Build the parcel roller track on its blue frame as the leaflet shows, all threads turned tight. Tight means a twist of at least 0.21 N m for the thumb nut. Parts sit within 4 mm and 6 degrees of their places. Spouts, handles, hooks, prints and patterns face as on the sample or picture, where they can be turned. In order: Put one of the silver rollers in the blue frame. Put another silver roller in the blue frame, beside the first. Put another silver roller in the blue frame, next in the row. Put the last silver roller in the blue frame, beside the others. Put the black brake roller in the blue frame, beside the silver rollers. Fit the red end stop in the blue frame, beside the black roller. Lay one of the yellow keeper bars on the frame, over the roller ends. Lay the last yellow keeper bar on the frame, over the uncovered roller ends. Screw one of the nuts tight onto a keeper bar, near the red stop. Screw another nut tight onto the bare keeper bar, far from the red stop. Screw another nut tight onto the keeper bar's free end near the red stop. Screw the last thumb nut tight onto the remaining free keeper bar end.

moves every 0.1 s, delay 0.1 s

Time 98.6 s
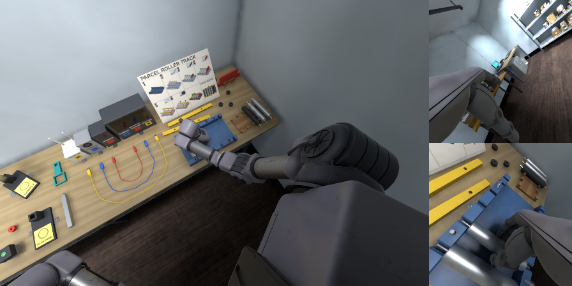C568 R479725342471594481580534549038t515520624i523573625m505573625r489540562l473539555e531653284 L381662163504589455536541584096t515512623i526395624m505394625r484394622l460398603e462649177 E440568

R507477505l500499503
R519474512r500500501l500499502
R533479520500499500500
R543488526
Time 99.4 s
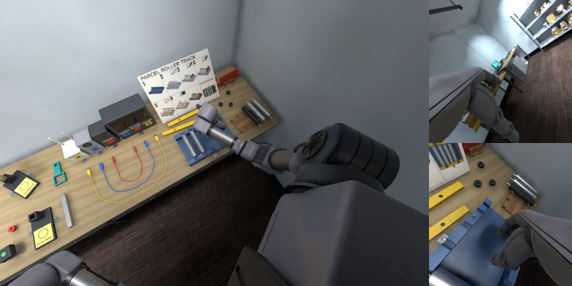C568 R503714357472594481580533551037t515521624i523573625m505573625r489540566l473537559e552654294 L381662163504589455536541584096t515512623i526395624m505394625r484394622l460398603e462649177 E440568

R550500530
R549500530501499500500
R548500530501498500500
R549500529
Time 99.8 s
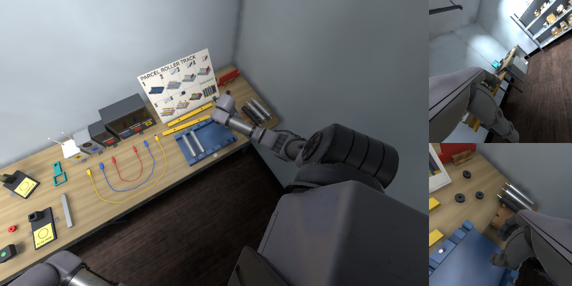C568 R524714370473595482579532552037t515521624i523572625m505573625r489540566l473537559e571650304 L381662163504589455536541584096t515512623i526395624m505394625r484394622l460398603e462649177 E440568

R548500529500499499500
R549499530501499499500
R548499529501499499500
R548500529501499499500
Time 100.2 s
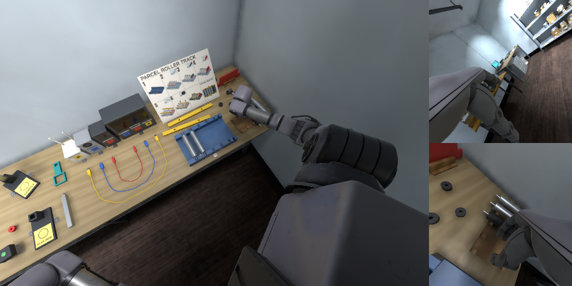C568 R546714383475595482578531554037t515521624i523572625m505573625r489540566l473537559e589637316 L381662163504589455536541584096t515512623i526395624m505394625r484394622l460398603e462649177 E440568

R549500530
R548500529501499500500
R548501529501498499500
R547503528
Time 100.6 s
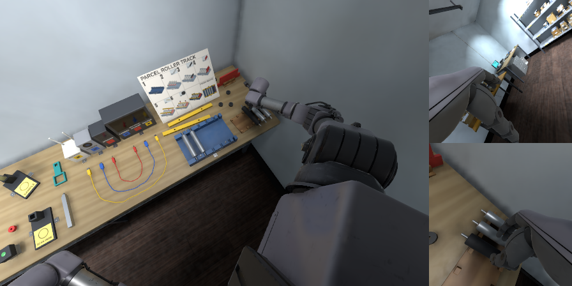C568 R564714394475595482577530556037t515521624i523572625m505573625r489540566l473537559e595629321 L381662163504589455536541584096t515512623i526395624m505394625r484394622l460398603e462649177 E440568

R538507523
R526511516
R513511507
R505507503
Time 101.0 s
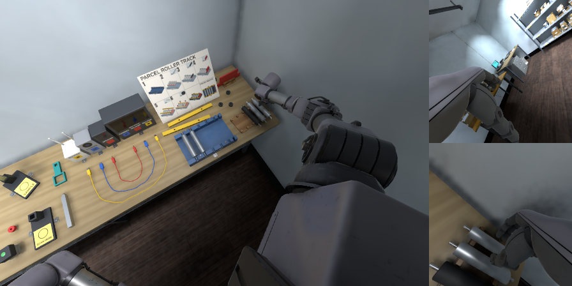C568 R578717403476595482577530556037t515521624i523572625m505573625r489540566l473537559e593627325 L381662163504589455536541584096t515512623i526395624m505394625r484394622l460398603e462649177 E440568

R502503501
hold
hold
R499500500500499500500
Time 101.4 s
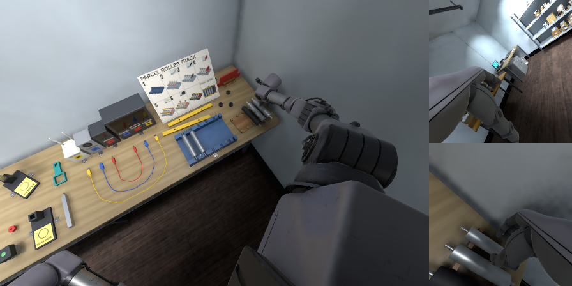C568 R579719403476596483577530557037t515521624i523572625m505573625r489540566l473537559e590629325 L381662163504589455536541584096t515512623i526395624m505394625r484394622l460398603e462649177 E440568

hold
R500500500
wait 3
R500506499
R500512498
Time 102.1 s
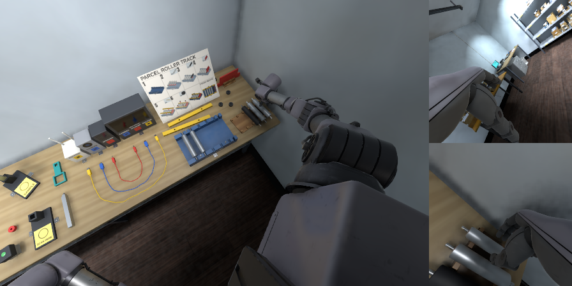C568 R579719403476596482576530557037t515521624i523572625m505573625r489540566l473537559e590629325 L381662163504589455536541584096t515512623i526395624m505394625r484394622l460398603e462649177 E440568

R499517497
R499518499
R500518500
R500514500
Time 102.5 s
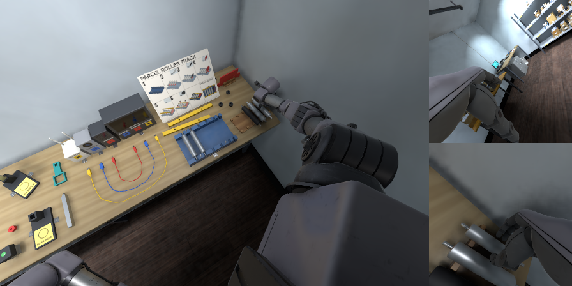C568 R579725403476595482576530557037t515521624i523572625m505573625r489540566l473537559e584632324 L381662163504589455536541584096t515512623i526395624m505394625r484394622l460398603e462649177 E440568

R500509499
hold
Rt500499500
hold
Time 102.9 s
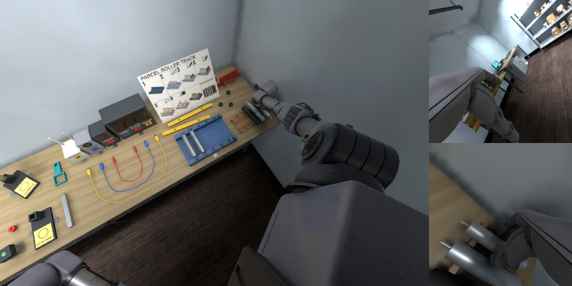C568 R579729403476596482576530557037t515521624i523572625m505573625r489540566l473537559e579634324 L381662163504589455536541584096t515512623i526395624m505394625r484394622l460398603e462649177 E440568

Rt500501500i500499500m500499500
Rt500504500i500496500m500496500
hold
Rt500504500i500496500m500496500
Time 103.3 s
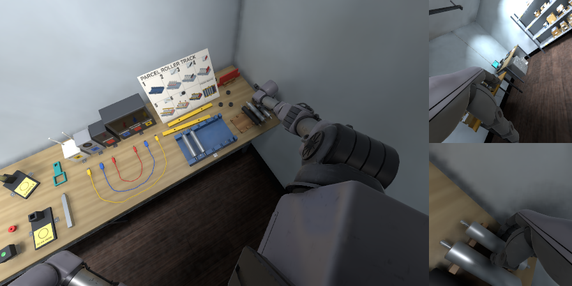C568 R579729403476596482577530557034t515523624i523571625m505572625r489540566l473537559e579634324 L381662163504589455536541584096t515512623i526395624m505394625r484394622l460398603e462649177 E440568

Rt500499500i500496500m500496500
Ri500501500m500496500
Rt500505499i500499500m500499500
Rt501514497i500495498m500496498r500500498l500500498
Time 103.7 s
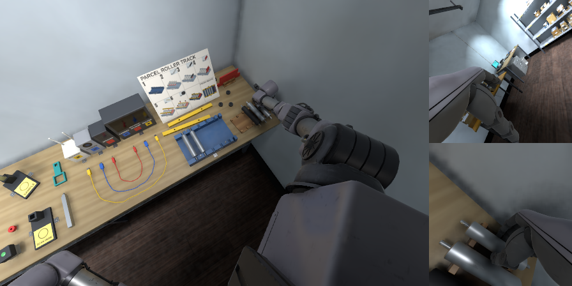C568 R579729403476596482577529557030t515524624i522569625m505568625r489540566l473537559e579634324 L381662163504589455536541584096t515512623i526395624m505394625r484394622l460398603e462649177 E440568

Rt502521495i499490498m500492497r500500497
Rt502520494i499490497m500490496r500500497l500500497
R500498501t502520494i499489497r500500497
R500490501m500489496r500500497l500500498
R500479500r500500497l500500498
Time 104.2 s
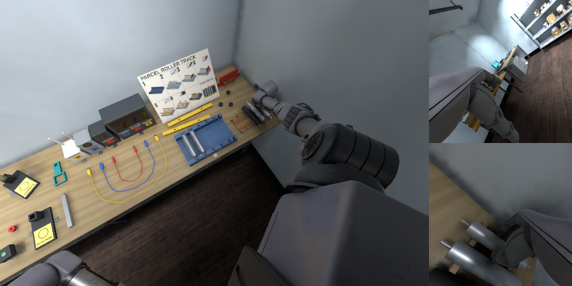C568 R579729403476596482577530557026t515527624i522568625m505568625r489540562l473538556e579634324 L381662163504589455536541584096t515512623i526395624m505394625r484394622l460398603e462649177 E440568

R495467497r500501497l500500498
R485462491500501500500
R468469482r500501498l500501498
R457482474499501501500
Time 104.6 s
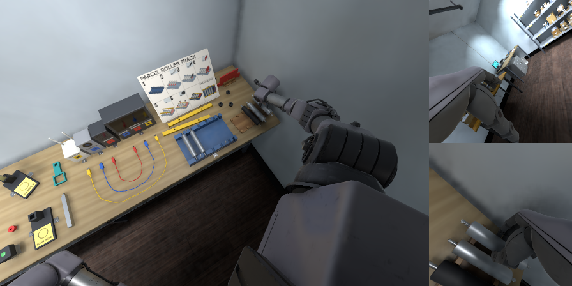C568 R576717401477596483577529557026t515527624i522568625m505568625r488541558l473538554e594627324 L381662163504589455536541584096t515512623i526395624m505394625r484394622l460398603e462649177 E440568

R451493470r500501498l500501498
R450497470499502501500
R449500471499502501500
R449500471499502501500r500501500l500501499
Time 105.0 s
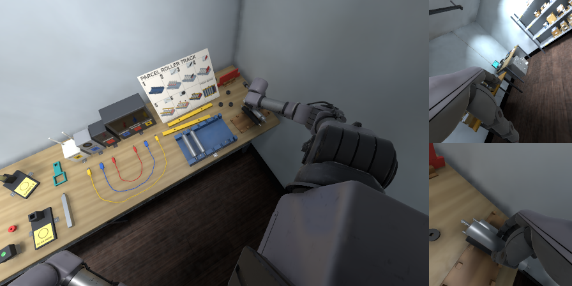C568 R558712389476596483578530555026t515526624i522568625m505568625r488542556l473539552e596630320 L381662163504589455536541584096t515512623i526395624m505394625r484394622l460398603e462649177 E440568

R450500471499502501500
R451500471
R450500470499501501500
R450500470499502501500
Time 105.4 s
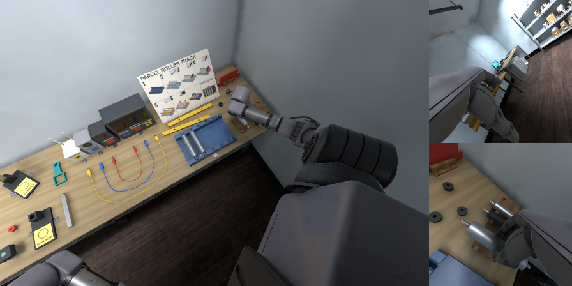C568 R537712377474595483579531553026t515526624i522568625m505568625r488543556l472540551e584642312 L381662163504589455536541584096t515512623i526395624m505394625r484394622l460398603e462649177 E440568

R450500471499502501500
R451500471499502501500
R451500471
R451501471500501501500
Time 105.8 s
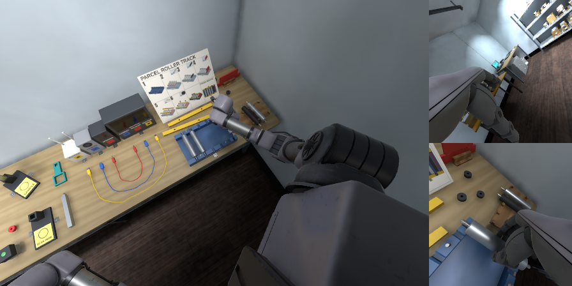C568 R516712364473595483580532550026t515526624i522568625m505568625r488543556l472540551e567651301 L381662163504589455536541584096t515512623i526395624m505394625r484394622l460398603e462649177 E440568

R451503471499501501500
R454505472499502501500
R467508480
R480511488500501501500
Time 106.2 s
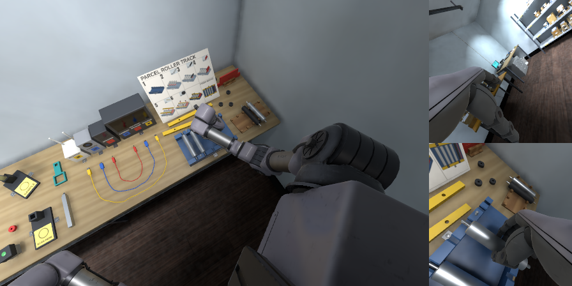C568 R496713353471594482581534548026t515526624i522568625m505568625r488543556l472540551e548655291 L381662163504589455536541584096t515512623i526395624m505394625r484394622l460398603e462649177 E440568

R492508495
R497504498
hold
hold
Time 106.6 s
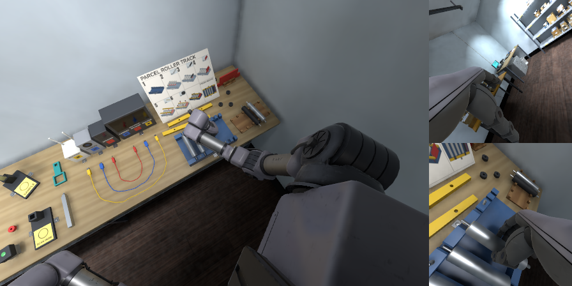C568 R490717349471594483581534548026t515526624i522568625m505568625r488543556l472540551e542655288 L381662163504589455536541584096t515512623i526395624m505394625r484394622l460398603e462649177 E440568

hold
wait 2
R500505500500499500500
R500511500
R500514499
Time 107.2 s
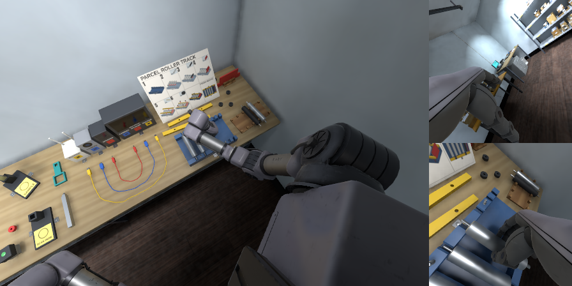C568 R490718349470594482581534548026t515526624i522568625m505568625r488543556l472540551e542655288 L381662163504589455536541584096t515512623i526395624m505394625r484394622l460398603e462649177 E440568

R500514500
R500513500
R500512500
R500507500
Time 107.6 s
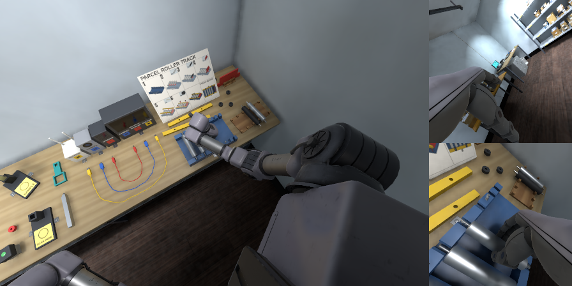C568 R490724349471594482581534548026t515526624i522568625m505568625r488543556l472540551e541655288 L381662163504589455536541584096t515512623i526395624m505394625r484394622l460398603e462649177 E440568

R500502500
Rm500490497l500501500
hold
R500500500t501515496i499492498m500493498
Rt500505499i500497499m500497499l500499500
Rt500499500i500501500m500500499
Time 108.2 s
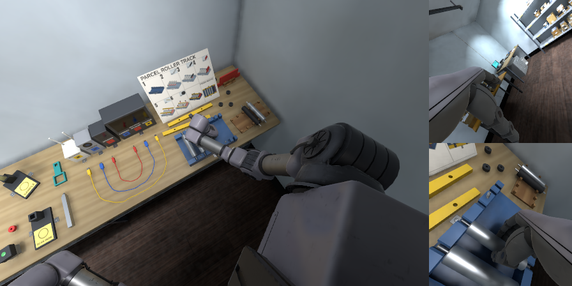C568 R490726349471594482581534548026t515526624i522568625m505568625r488543556l472540551e541655288 L381662163504589455536541584096t515512623i526395624m505394625r484394622l460398603e462649177 E440568

Rm500501500
Ri500501500m500501500
Rt500500499i500501500m500501500
Rt500498500i500503500m500503500
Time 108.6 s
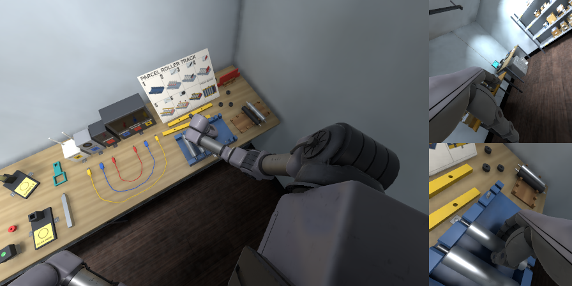C568 R490726349471594482581534548030t515524624i522569625m505569625r488543556l472539551e541655288 L381662163504589455536541584096t515512623i526395624m505394625r484394622l460398603e462649177 E440568

Rt500497500
R500499500i500501500
R500491500r500498504l500499504
R502481501i500501500r500497506l500498506
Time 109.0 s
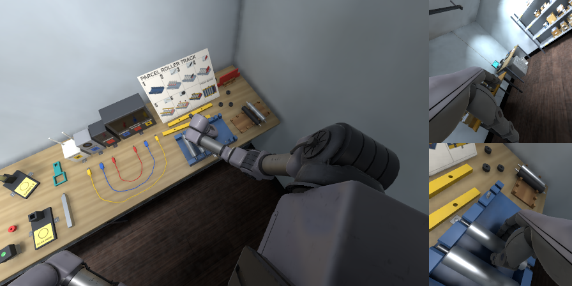C568 R490725349471594482581534548035t515522624i523572625m505572625r488543556l472539551e541655288 L381662163504589455536541584096t515512623i526395624m505394625r484394622l460398603e462649177 E440568

R512474508500499499500r500497507l500499506
R525473515r500499505l500499504
R538482522500498499500m500501500r500500504l500500503
R545491526
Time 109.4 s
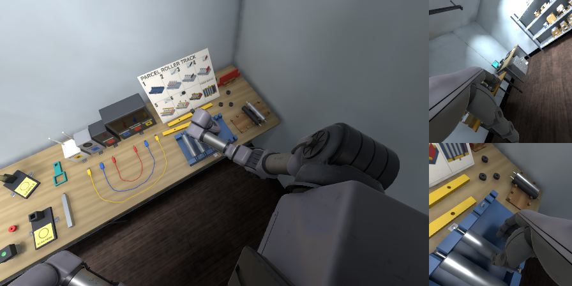C568 R495716352471594482580534549036t515521624i523573625m505572625r489540564l473538558e547655290 L381662163504589455536541584096t515512623i526395624m505394625r484394622l460398603e462649177 E440568

R548498528500498499500
R548499529
R548500529501498499500
R549499529
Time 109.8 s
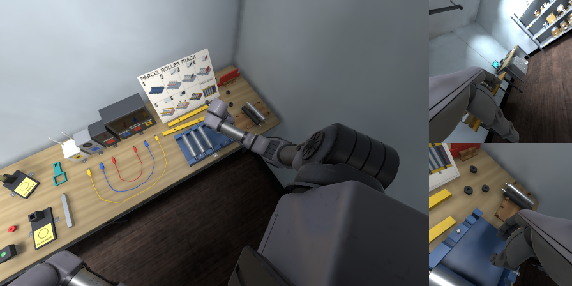C568 R514714363473594482579533551037t515521624i523573625m505573625r489540566l473538559e565652300 L381662163504589455536541584096t515512623i526395624m505394625r484394622l460398603e462649177 E440568

R548500528501498499500
R549499529
R549500529
R549500528501499499500
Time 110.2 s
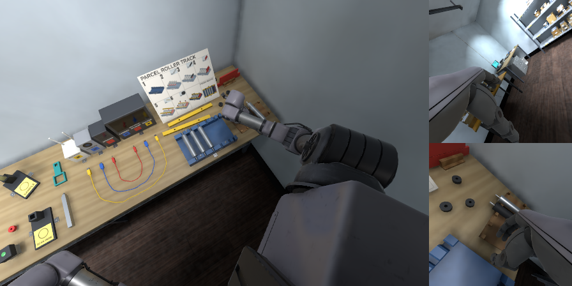C568 R535714375474595482578531554037t515521624i523573625m505573625r489540566l473538559e582643310 L381662163504589455536541584096t515512623i526395624m505394625r484394622l460398603e462649177 E440568

R548500528501498499500
R548500528501498499500
R546502527501498499500
R544505526
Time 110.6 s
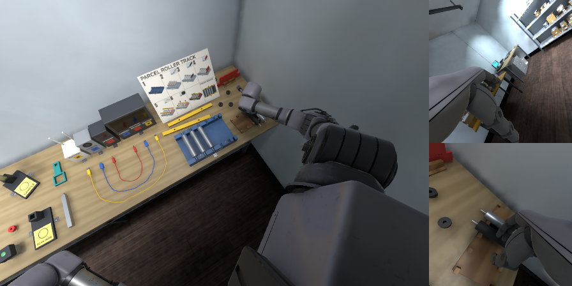C568 R555714387476595482577530556037t515521624i523573625m505573625r489540566l473538559e594632318 L381662163504589455536541584096t515512623i526395624m505394625r484394622l460398603e462649177 E440568

R533509518500499500500
R519510511
R509508505
R503505502
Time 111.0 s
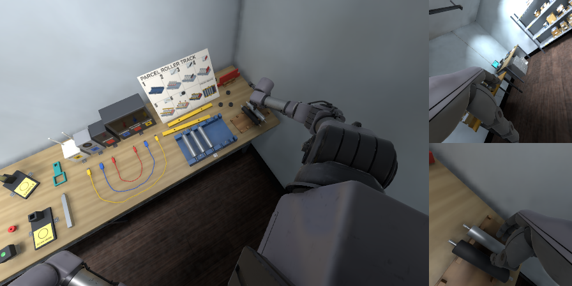C568 R569717395476595482577530557037t515521624i523573625m505573625r489540566l473538559e595629321 L381662163504589455536541584096t515512623i526395624m505394625r484394622l460398603e462649177 E440568

R501502500501500499500
hold
hold
hold
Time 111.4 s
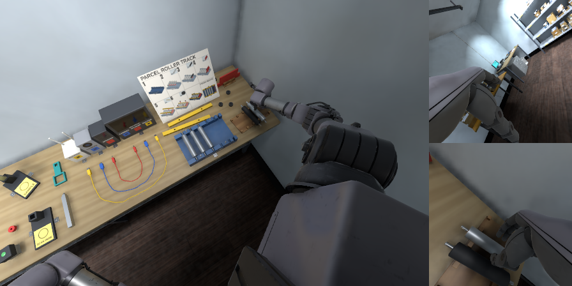C568 R570718396477596483577529557037t515521624i523573625m505573625r489540566l473538559e594630321 L381662163504589455536541584096t515512623i526395624m505394625r484394622l460398603e462649177 E440568

hold
R500506500
R500513500
R499518500
R500519500
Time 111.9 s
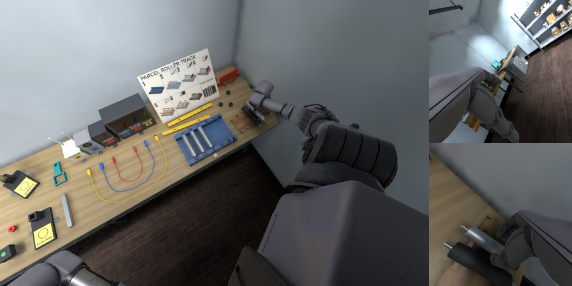C568 R570722396477596483577529557037t515521624i523573625m505573625r489540566l473538559e592632320 L381662163504589455536541584096t515512623i526395624m505394625r484394622l460398603e462649177 E440568

R500517500
R500514500500499500500
R500508500
R500503500
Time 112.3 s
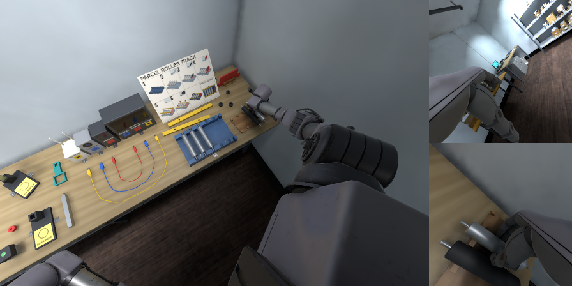C568 R570728396477596482576529558037t515521624i523573625m505573625r489540566l473538559e585636319 L381662163504589455536541584096t515512623i526395624m505394625r484394622l460398603e462649177 E440568

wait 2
Rt500501500i500499500m500499500
Rt500504500i500496500m500495500
hold
Rt500504500i500496500m500495500
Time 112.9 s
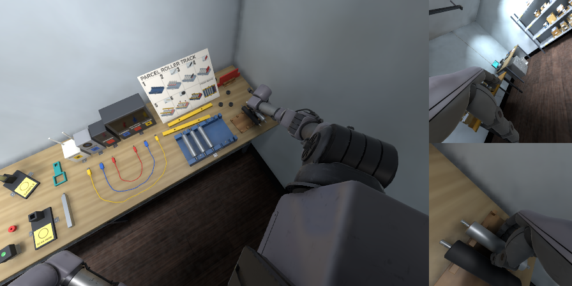C568 R570729396477596482576529558034t515523624i523571625m505571625r489540566l473538559e584637319 L381662163504589455536541584096t515512623i526395624m505394625r484394622l460398603e462649177 E440568

Rt500498500i500496500m500495500
Ri500496500m500501500
Rt501507499i500498500m500497499r500500499
Rt501516496i500495498m500494497r500500497l500500497
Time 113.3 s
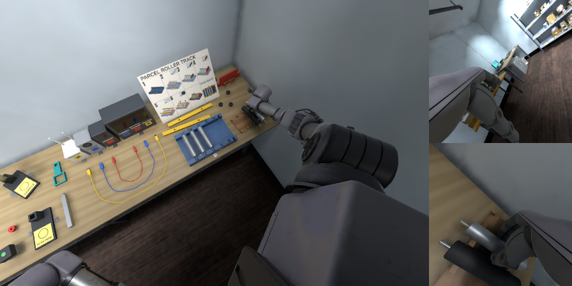C568 R570729396477596482576529558030t515522624i522568625m505568626r489540566l473538559e584637319 L381662163504589455536541584096t515512623i526395624m505394625r484394622l460398603e462649177 E440568

R499499500t502522494i499491497m500490496
R500491500r500500497
R500481501t502519495i499490497m500489496r500500497l500500498
R498467500l500500498
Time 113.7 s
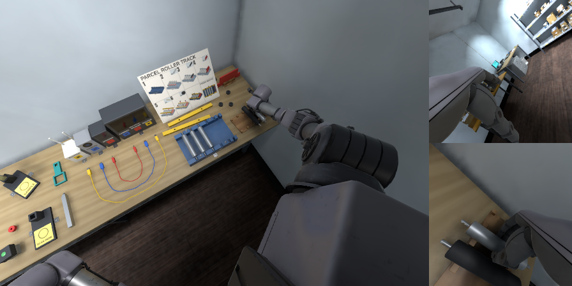C568 R570728396477596482576529558027t515526624i522568625m505567625r489540563l473538557e585636319 L381662163504589455536541584096t515512623i526395624m505394625r484394622l460398603e462649177 E440568

R493459497500501500500r500500497l500500498
R480462489
R467470481499501501500m500490497r500501497l500501498
R458483475499502502500
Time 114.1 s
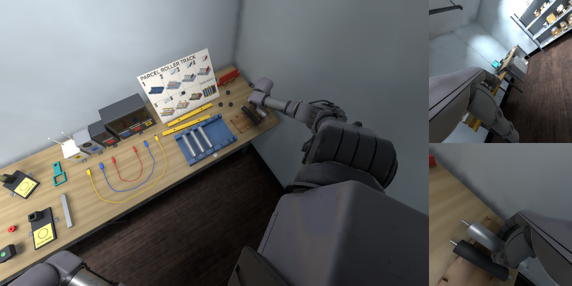C568 R566713394477596483577528557026t515526624i522567625m505567625r489540559l473538554e598627322 L382662163504589455536541584096t515512623i526395624m505394625r484394622l460398603e462649177 E440568

R454492473499502502500
R453498473498502501500r500501499l500501498
R452499473498502501500
R453500473499502501500
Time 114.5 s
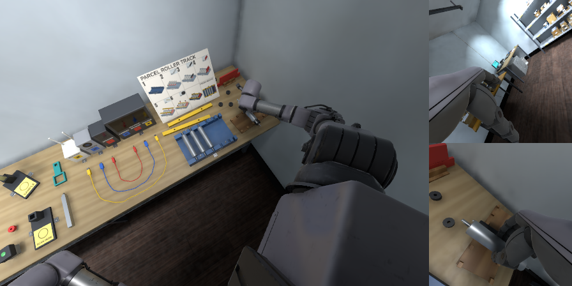C568 R548709383475595483578530555026t515526624i522567625m505567625r488541557l473539552e594632318 L381662163504589455536541584096t515512623i526395624m505394625r484394622l460398603e462649177 E440568

R452500473500502501500m500490496r500501499l500501499
R452500472499502501500
R453500473499502501500
R454501473499502501500
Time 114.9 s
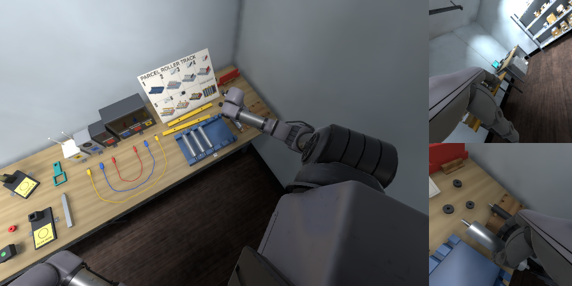C568 R526708370473595482579532551026t515526624i522567625m505567625r488543556l472540551e576647306 L381662163504589455536541584096t515512623i526395624m505394625r484394622l460398603e462649177 E440568

R454502473499502501500
R456507474499502501500
R460513477500502501500
R474518484
